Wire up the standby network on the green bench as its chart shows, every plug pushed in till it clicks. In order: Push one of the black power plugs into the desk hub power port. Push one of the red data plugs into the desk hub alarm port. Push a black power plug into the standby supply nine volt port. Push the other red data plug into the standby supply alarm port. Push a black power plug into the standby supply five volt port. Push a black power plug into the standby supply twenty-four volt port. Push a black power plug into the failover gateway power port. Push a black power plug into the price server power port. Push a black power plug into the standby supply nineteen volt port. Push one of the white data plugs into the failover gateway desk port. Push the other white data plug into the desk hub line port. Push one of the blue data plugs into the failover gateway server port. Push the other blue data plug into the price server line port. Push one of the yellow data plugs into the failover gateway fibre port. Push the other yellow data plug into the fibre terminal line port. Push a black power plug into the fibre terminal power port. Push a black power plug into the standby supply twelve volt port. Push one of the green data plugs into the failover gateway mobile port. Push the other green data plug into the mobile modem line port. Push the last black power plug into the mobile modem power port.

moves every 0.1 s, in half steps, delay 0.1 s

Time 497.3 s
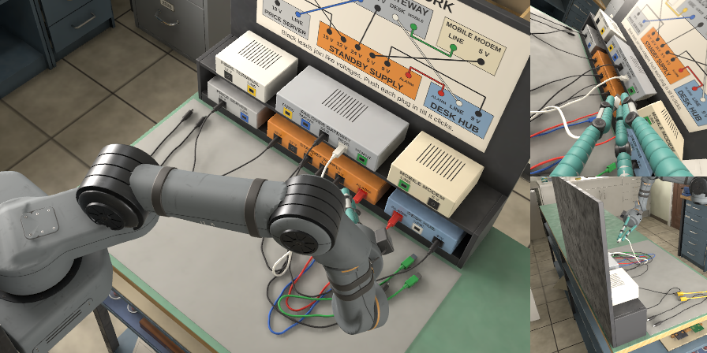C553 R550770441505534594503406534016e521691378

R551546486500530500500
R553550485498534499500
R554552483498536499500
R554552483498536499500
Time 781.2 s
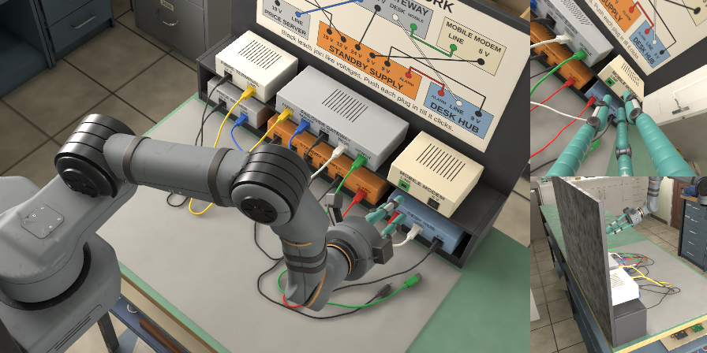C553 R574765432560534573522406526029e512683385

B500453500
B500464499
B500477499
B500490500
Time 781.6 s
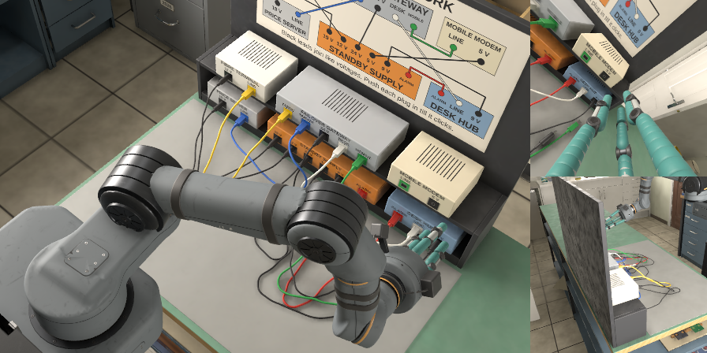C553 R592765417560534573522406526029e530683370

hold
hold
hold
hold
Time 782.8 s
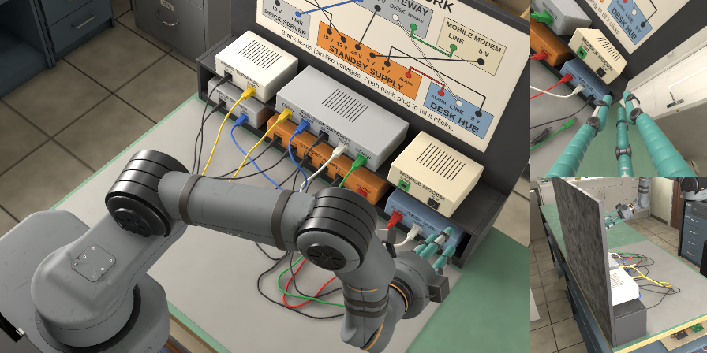C553 R592766417558534574521406527029e531685369

R496558471500470500500
R494562471500468500500
R493562472500468500500
R493562472500468500500
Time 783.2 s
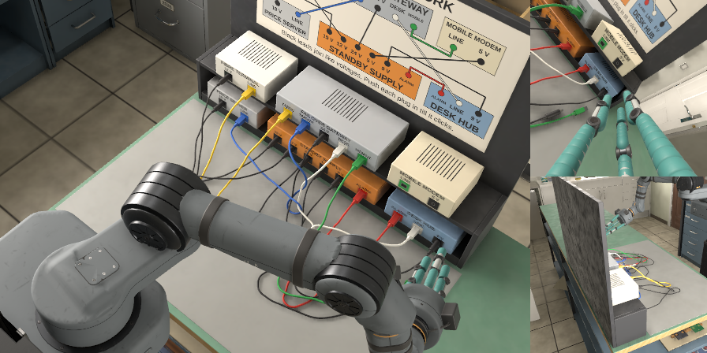C553 R591778412541534585515406531029e538698359

R493564472500470500500
R495570478498478499500
R499574484498486499500
R501562494
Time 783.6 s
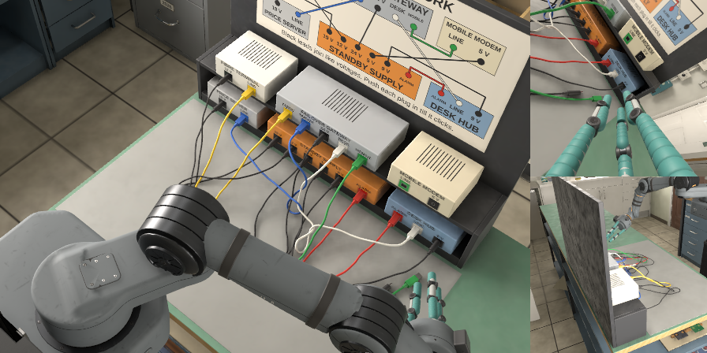C553 R589792406521534592508406533029e544717351

R502546496
R503526499
hold
R502502501
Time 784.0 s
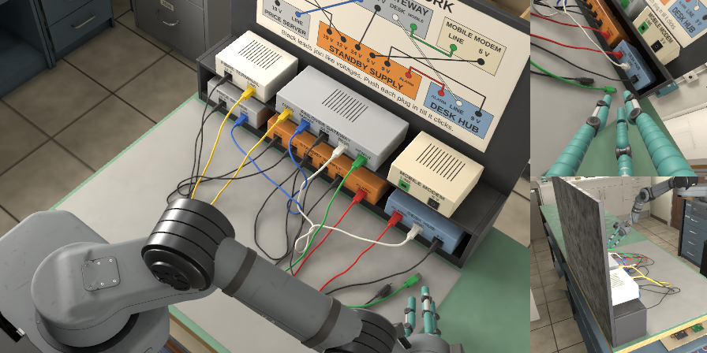C553 R589802405518534592507406533029e543729350

hold
hold
hold
R499500502500504500503
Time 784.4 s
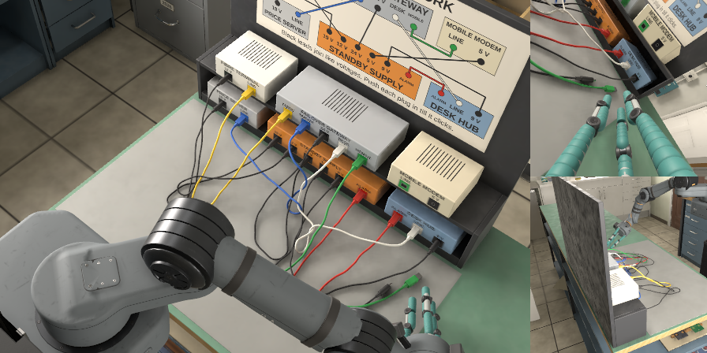C553 R589802405519534592507406534029e543729350

R499500506500506500500
R500500509500508500500
R498500508500508500500
R498500508500510500500
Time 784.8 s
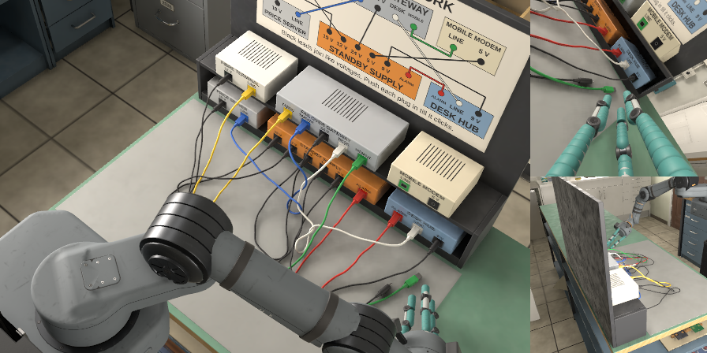C553 R589803407524534591509406533029e542727351

R498500508500510500500
R498500508500508500500
R501500507500508500500
R500500509500508500500
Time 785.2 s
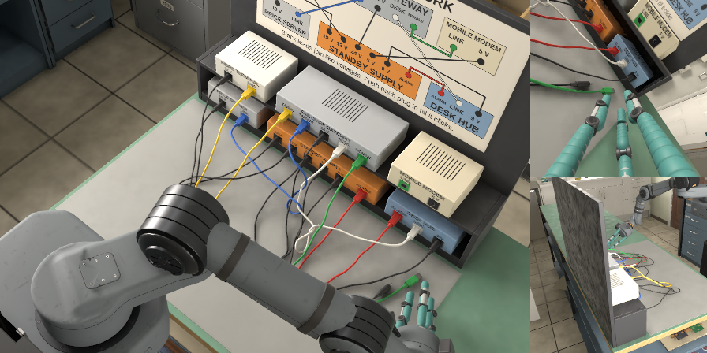C553 R589803408530534589511406532032e541725353

R498500508500508500500
R498500508500508500500
R499500506500508500500
R498500508500508500500
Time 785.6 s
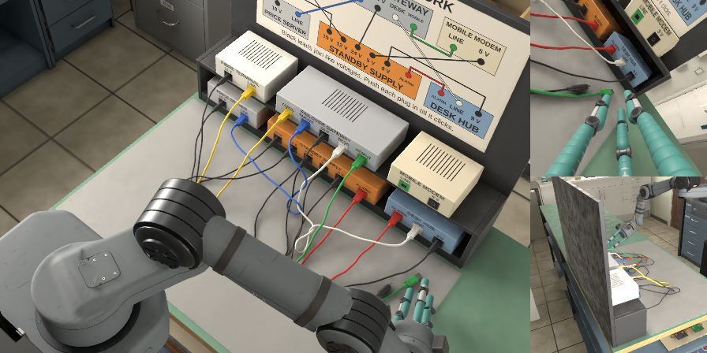C553 R589803410535534587513406532032e540724355

R498500508500508500500
R500500509500508500500
R500500509500508500500
R498500508500510500500
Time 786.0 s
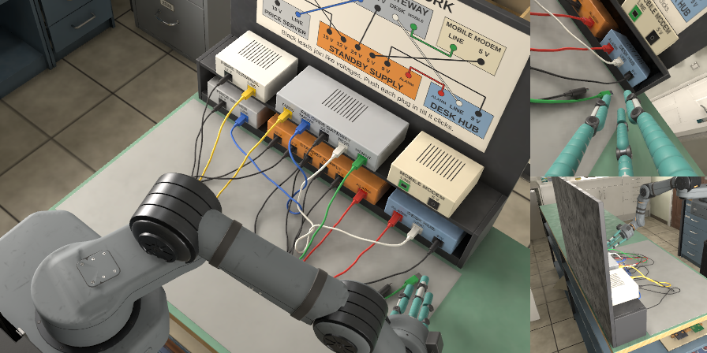C553 R589803412541534584515406531032e539722358

R499500506500510500500
R499500506500508500500
R498500508500508500500
R498500508500508500500
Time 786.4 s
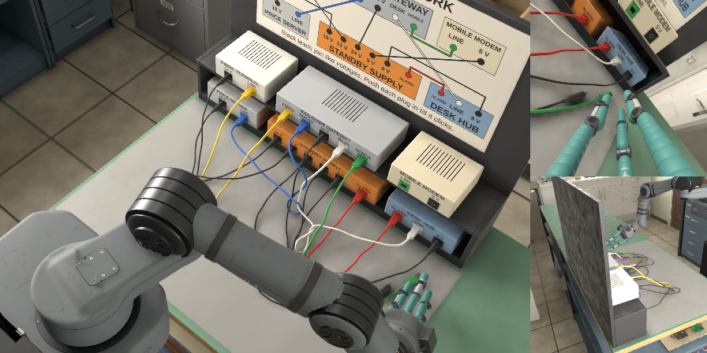C553 R589803413546534582517406530032e537721359

R498500508500508500500
R501500507500508500500
R500500509500508500500
R499502506500510500500
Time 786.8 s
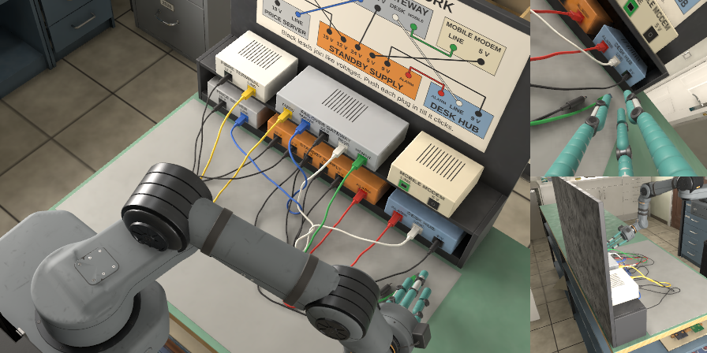C553 R589803415551534579519406529032e536720362

R498502508500510500500
R498500508500508500500
R497502512500506500500
R494504513
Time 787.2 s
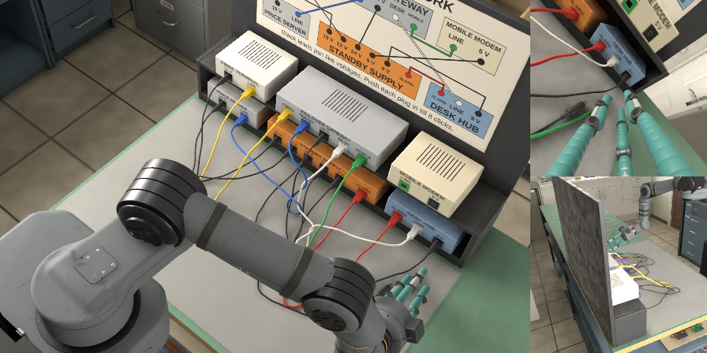C553 R588803417557534575521406527032e535719366

R490508517
R491512515
R493516515
R498518510
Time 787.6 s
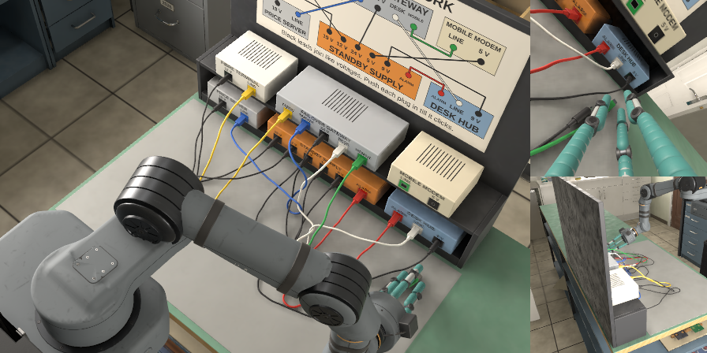C553 R586805420557534575521406527032e534722368

R500520504
R503518499
R500514500500500500469
R501516498
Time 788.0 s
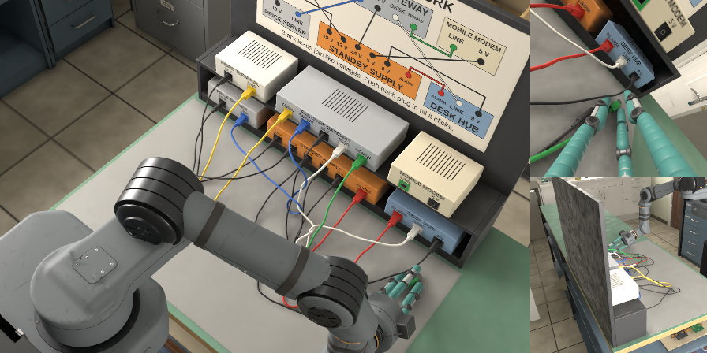C553 R586808421557533575520406526030e534725369

R503516499
hold
hold
R500506500
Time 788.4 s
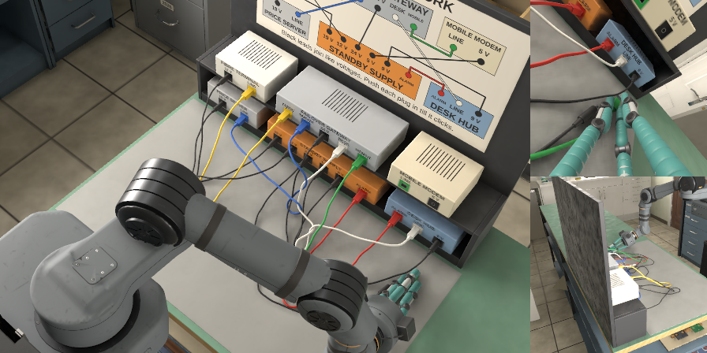C553 R587809420557533575520405526017e534726369

R500500500
R500480500
R500456500
R500444500
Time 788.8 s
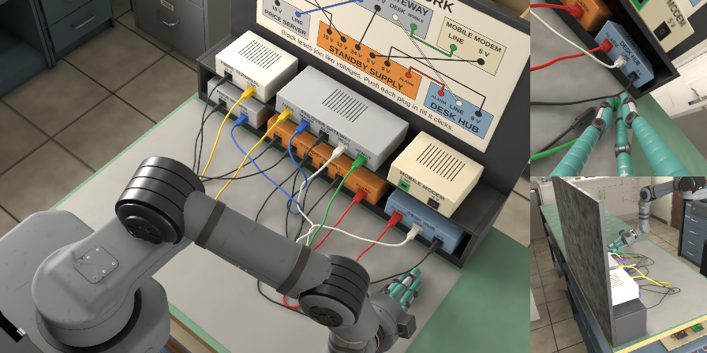C553 R587804420557534574521406528017e534720369

R499452502
R499472502
hold
hold
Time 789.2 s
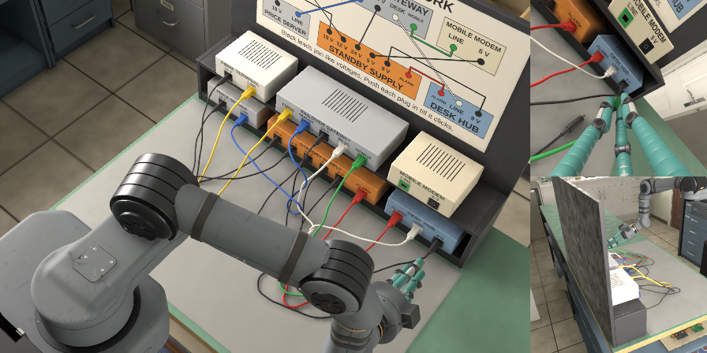C553 R586798421557535575521406528016e534714369

hold
hold
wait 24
R486498478
R469494463
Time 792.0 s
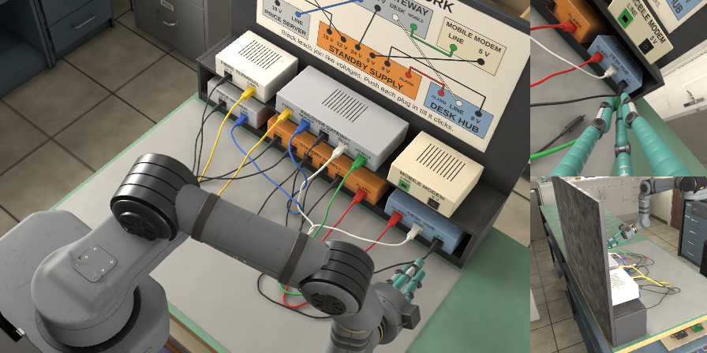C553 R586798420557534575520406527016e533713367

R456474480
R453454516500500500500
R457444550500502500500
R465438570
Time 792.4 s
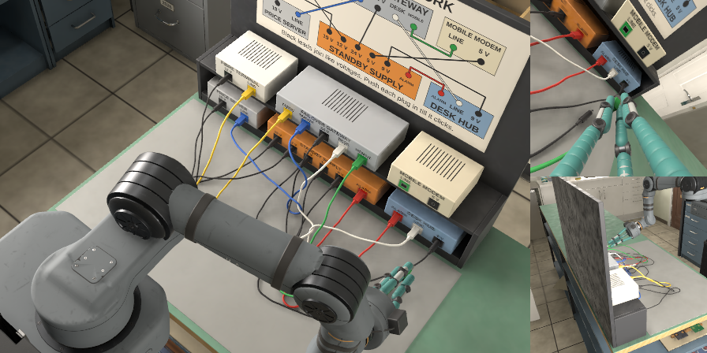C553 R577791418558535574521406528016e529704367

R469436576
R472436575502500501500
R475444577502502501500
R484452577
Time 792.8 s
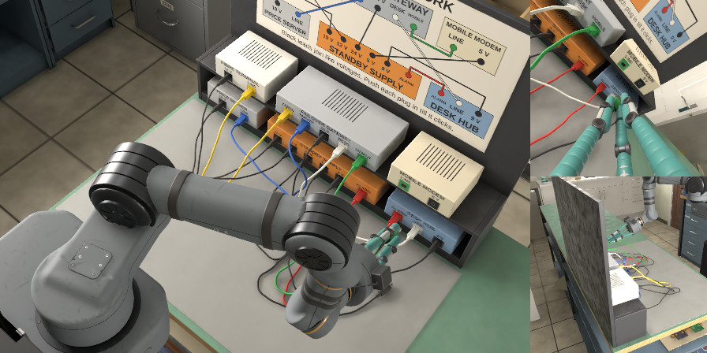C553 R572779432559535573522406527016e526694378

R501474564
R517496545
R517504521
R508502506
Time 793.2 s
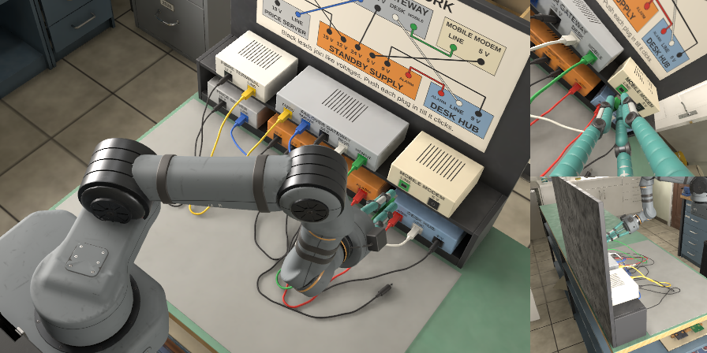C553 R572773446559534573522406527016e524688393

hold
hold
hold
hold
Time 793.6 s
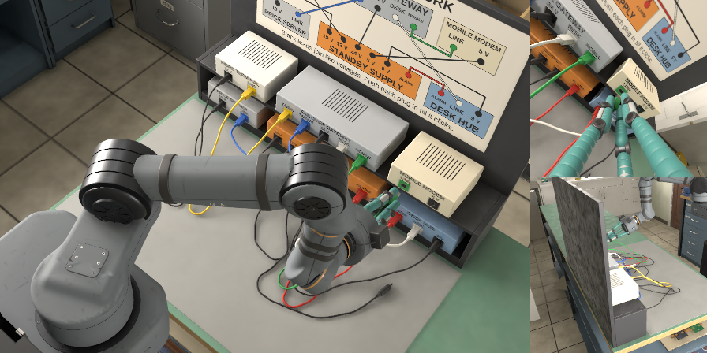C553 R572773447559534573522406527016e524688393

R500500500
hold
hold
hold
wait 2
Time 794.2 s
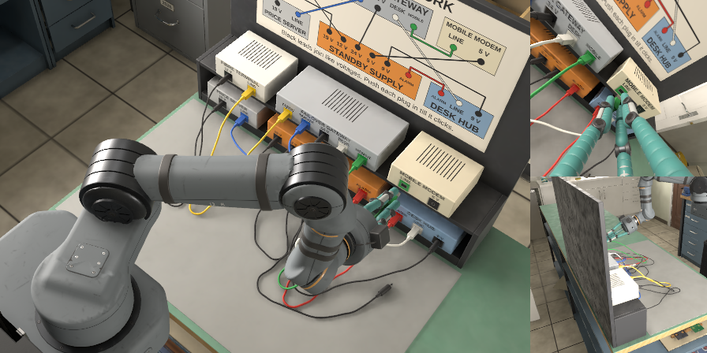C553 R572773447559534573522406527016e524688393

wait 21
R501500503
R508498510
R514498517
R515498516
R511500514
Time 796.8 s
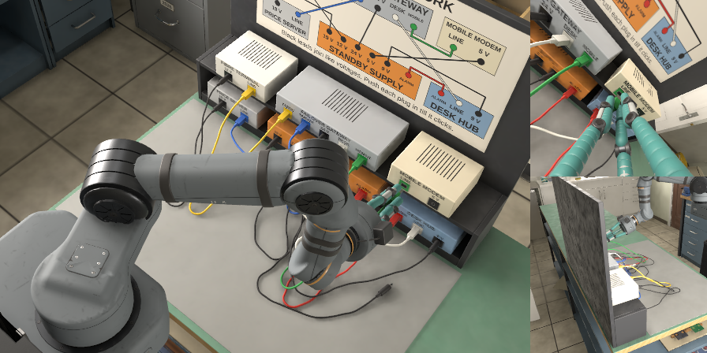C553 R574773450559534573522406527016e525688395

R509500509
R507500508
R507500510
R508500510
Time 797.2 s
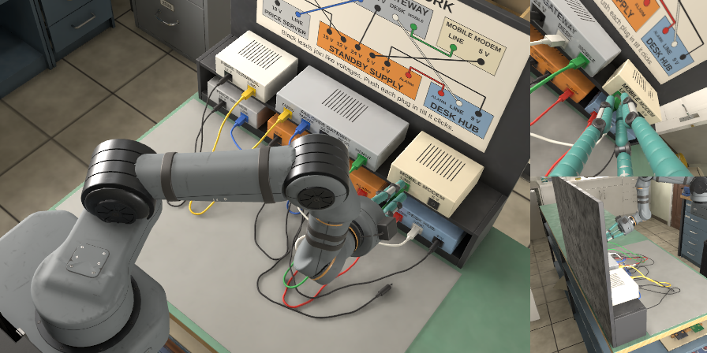C553 R576773451559534573522406527016e525688397

R511500514
R514500517
R519500522
R521502525
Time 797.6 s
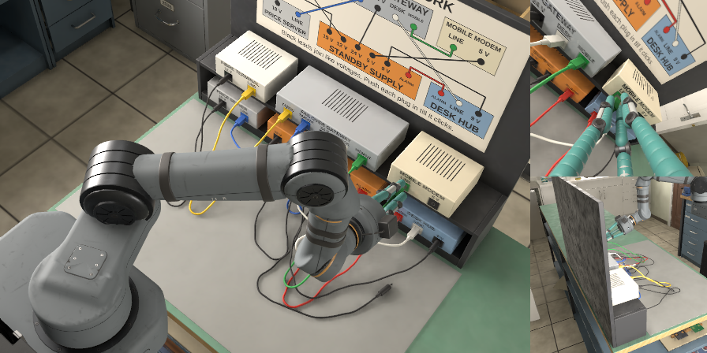C553 R576773451559536572523407528016e525687398

R524502529
R518502524
hold
hold
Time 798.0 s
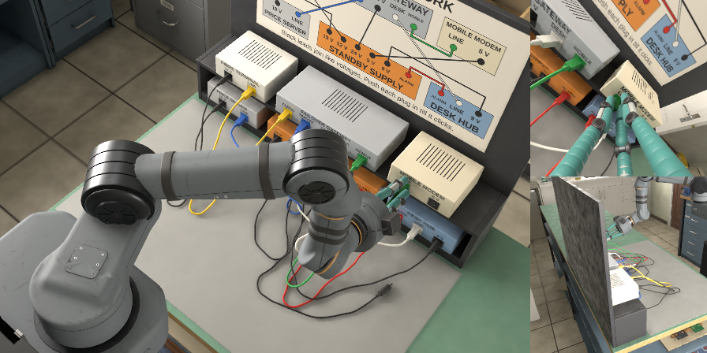C553 R578773453559535573523406527016e526688400

hold
R507500510
R502500505
R498500499
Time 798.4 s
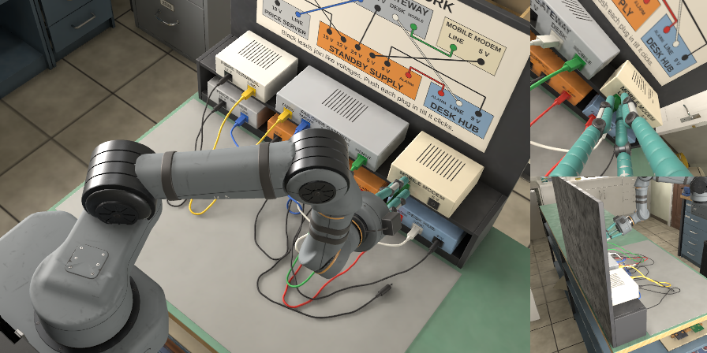C553 R578773453559535573522406527016e525688400

R496500498
R495500497
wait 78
R498498499500500500500
hold
hold
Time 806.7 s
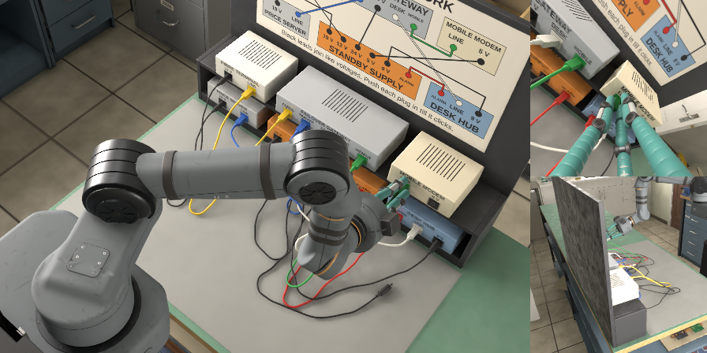C553 R578773453559534573522406527016e525689399

hold
R500500500
hold
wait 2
R500500500500500500510
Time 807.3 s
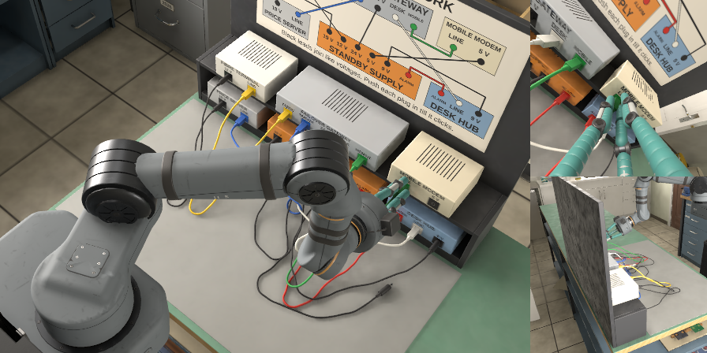C553 R578773453559534573522406526016e525689399

R500500500500500500509
hold
hold
R497498497
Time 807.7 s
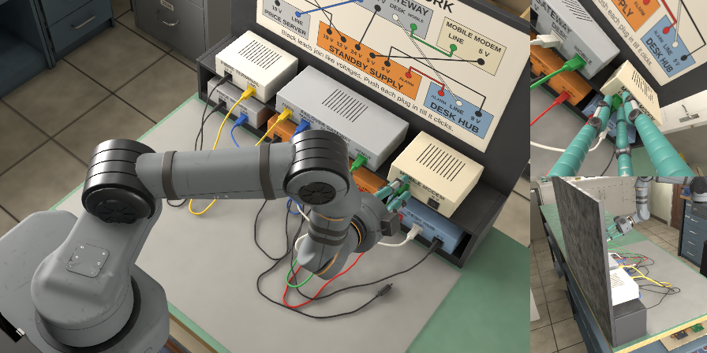C553 R578773453559534573522406526025e525689399

R484490482
R467482462
R454472443500502500500
R450470433500504500500
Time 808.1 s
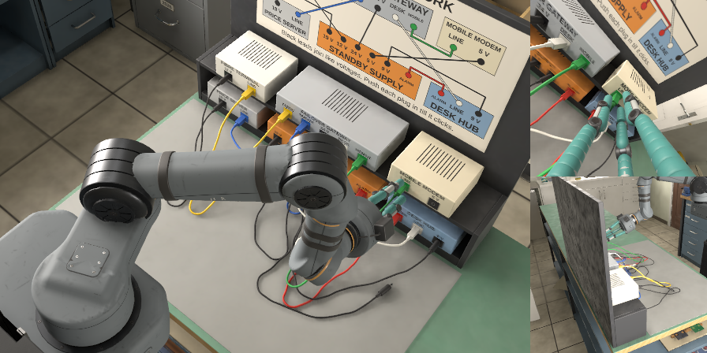C553 R571769446560535572522406527026e523684393

R458488423500506500500
R468512417502508501500
R479530413502508501500
R484540411500508500500
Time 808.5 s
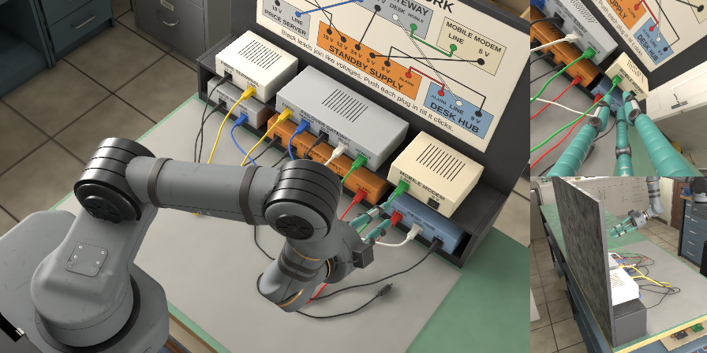C553 R564770428564534568524406525026e519685376

R486548412500508500500
R485554418500510500500
R487566432500510500500
R489580448500510500500
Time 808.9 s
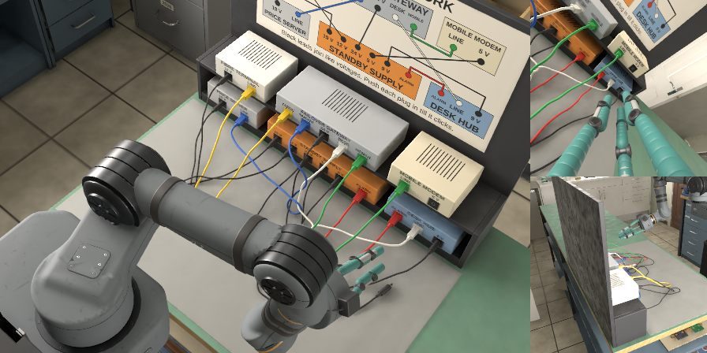C553 R561780413569534564525406523026e517694362

R493588464499508502500
R496586476499508502500
R497568488
R498548495
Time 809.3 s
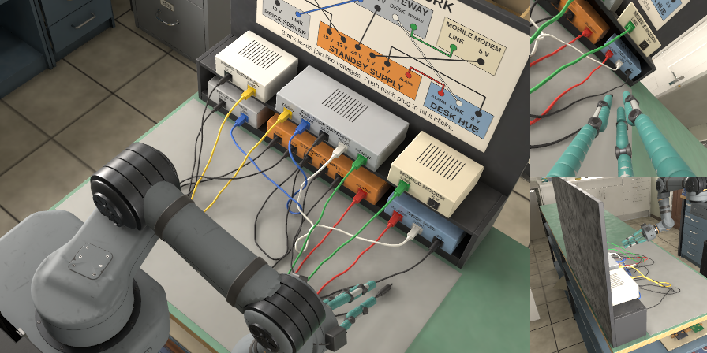C553 R559799405572533561525406521026e514716353

R501526498
R501512498
hold
hold
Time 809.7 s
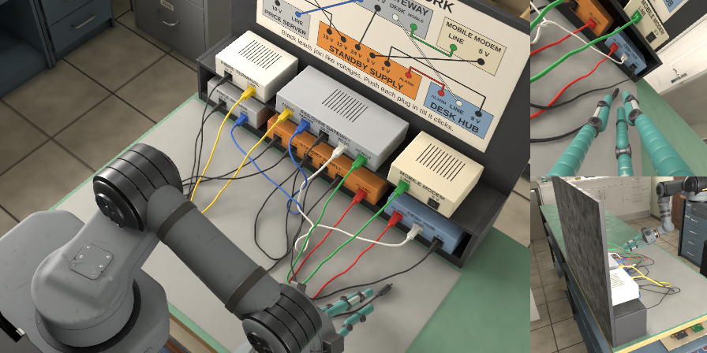C553 R559803405572534560526406521026e514719353

hold
hold
R505500504500500500496
R509500509
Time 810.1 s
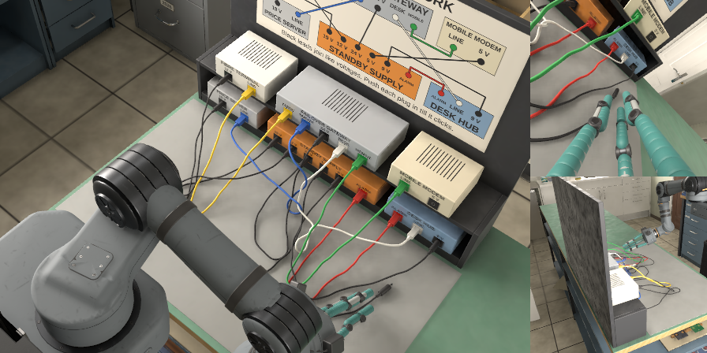C553 R560803405572534560526406522025e514719354

R513500510
R514500509
R512500508
R512502508
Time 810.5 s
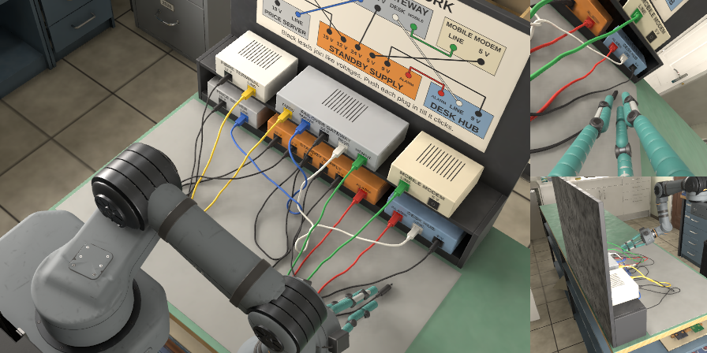C553 R562803407572534560526406522022e516719357

R511502510
R511500510
R511500510
R514500509
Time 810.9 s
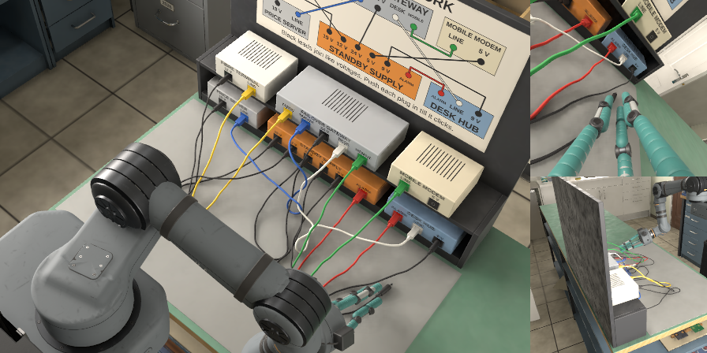C553 R565803409572534560526406522022e518719360

R514502509
R511502510
R509504509
R508508506
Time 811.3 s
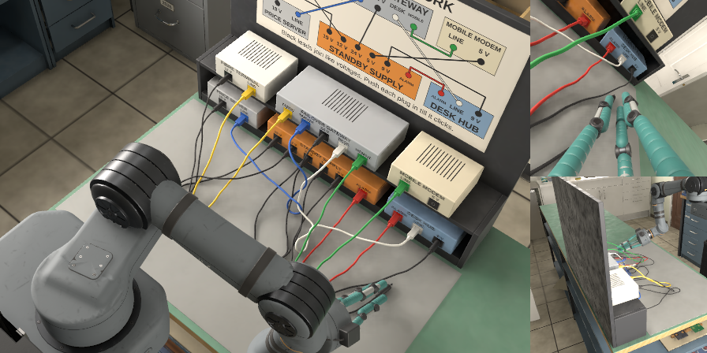C553 R567804411572534560526406522022e519719362

R507512503
R505514504
R503514503
R503512503
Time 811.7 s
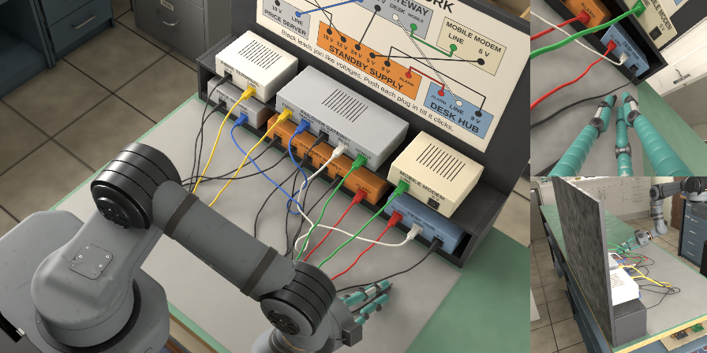C553 R569806412572534560526406522021e520721364

R506510505
R509508509
R511506510
R509504509
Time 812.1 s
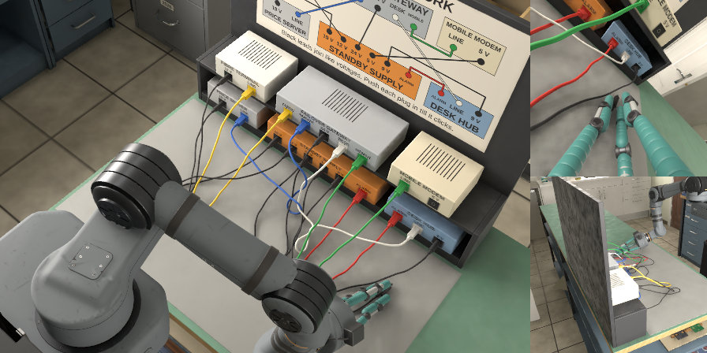C553 R570808414572534560526406521022e521724367

R506506505
R503510503
hold
R501512503499498502479
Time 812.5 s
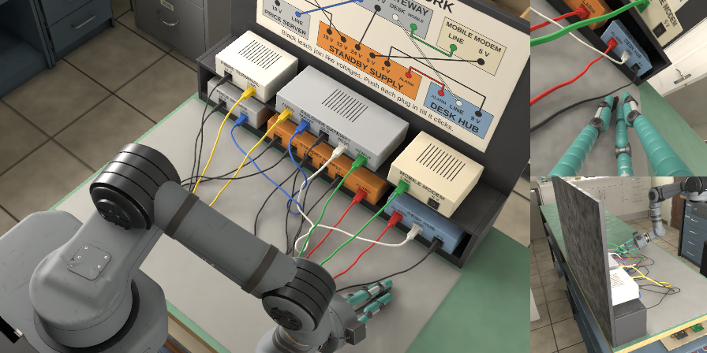C553 R571808414573533560525406521021e521725368

hold
hold
R499508506
hold
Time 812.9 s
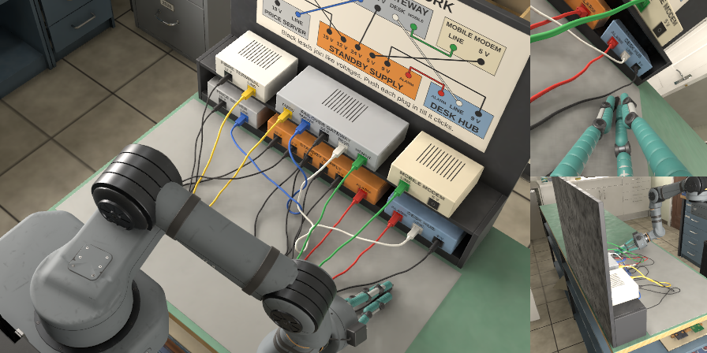C553 R571809414572533561525406521015e521725367

hold
hold
hold
hold
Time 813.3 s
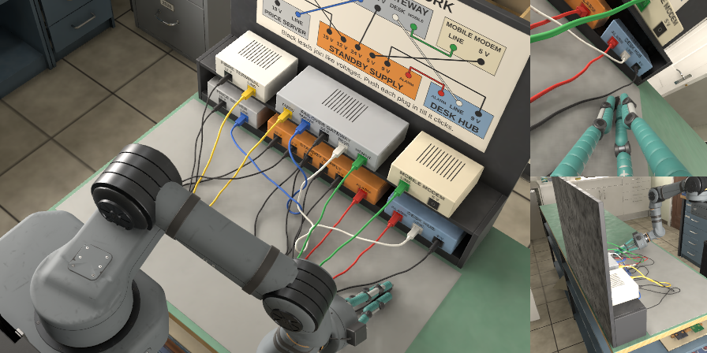C553 R571809414572533560525406521014e521725367

hold
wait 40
R499506502
R499504502
R493498497
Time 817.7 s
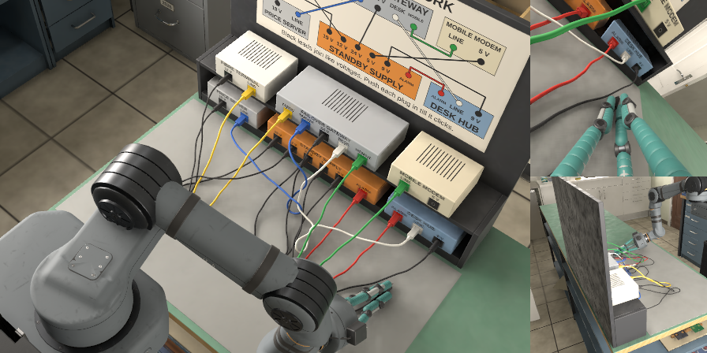C553 R571809414572533561525406521014e521725367

R480490486
R475476482
R483458485500500500500
R493452492
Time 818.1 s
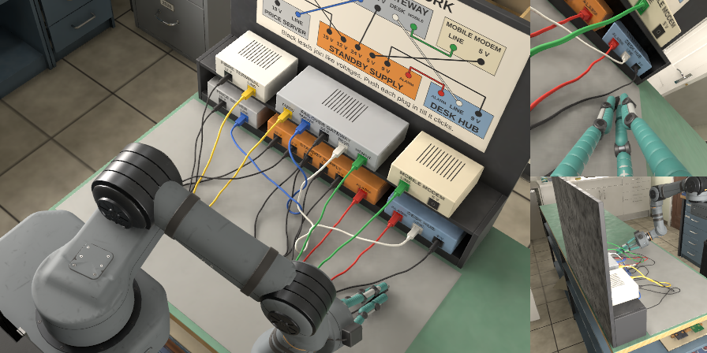C553 R568806412572534560526406522014e520722364

R496458498
R500472500
hold
hold
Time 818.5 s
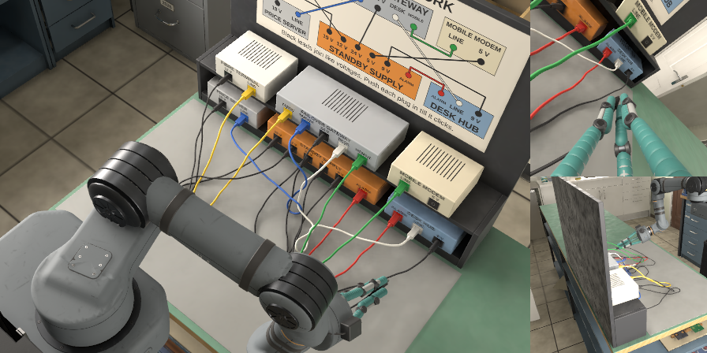C553 R567798411572535560527406522014e519713363

hold
hold
R500500500
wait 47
R509482513500496500500
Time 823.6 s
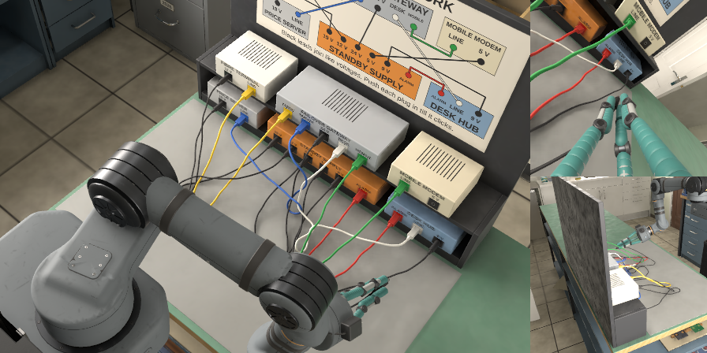C553 R567798411572534560526406522014e519713363

R520460527500492500500
R529444542500490500500
R534436551500486500500
R539430553500484500500
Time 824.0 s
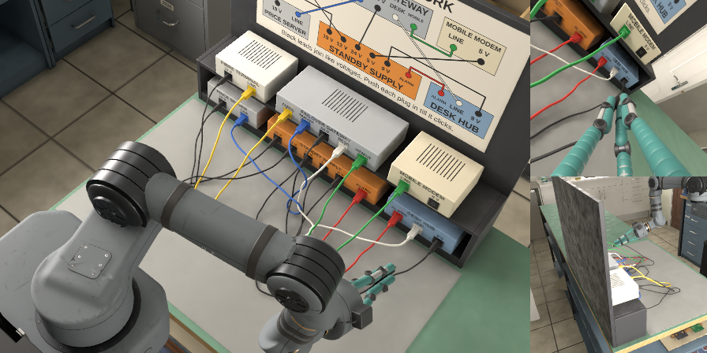C553 R572789418568535564525406524014e524701370

R541432554501486498500
R545440556501486498500
R544450558501488498500
R537474548
